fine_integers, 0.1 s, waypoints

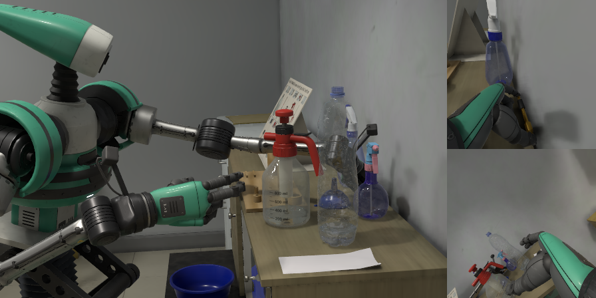R 490 -211 1057, 19 98 -1, 98 -18 9, 87, tips 15 -4 125, 23 97 126, 6 98 125, -10 40 66, -22 39 59. L 765 377 878, 62 20 -76, 32 -95 1, 60, tips 15 3 124, 15 -99 125, 6 -45 63, -10 -42 56, -21 -41 51. Base. Camera 806 -1167 1331, -29 94 -21, 96 28 -5
49049,-21114,105740,-13142,-11950,-14057,8700,1482,-432,12472,2348,9735,12582,619,9802,12539,-978,3992,6602,-2152,3926,5931,76516,37733,87812,-28139,-4682,-10417,5990,1489,282,12434,1482,-9934,12503,644,-4482,6253,-1020,-4208,5631,-2142,-4091,5088,0,0,0

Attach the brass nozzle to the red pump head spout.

49044,-21122,105739,-13117,-11994,-14085,8633,1487,-423,12475,2343,9734,12584,614,9827,12534,-1003,4006,6618,-2123,3901,5997,75992,37481,88166,-28155,-4639,-10414,4460,1513,-1105,12517,1510,-8696,12701,644,-4484,6242,-1006,-4366,5555,-2125,-4160,5103,0,1,-4
